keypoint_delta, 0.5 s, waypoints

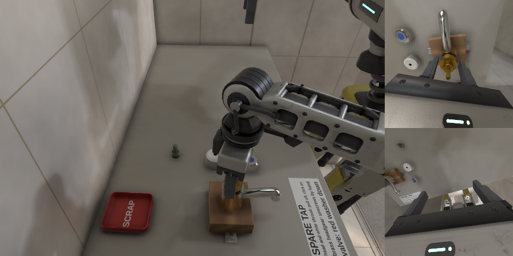R 146 203 712, 0 100 0, 12 0 99, 110. L 84 419 332, 0 100 0, -38 0 -92, 48. Base. Camera 526, 0 64 76, 100 0 0

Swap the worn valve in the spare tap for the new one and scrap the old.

R500500500 L500499500568499510432500491
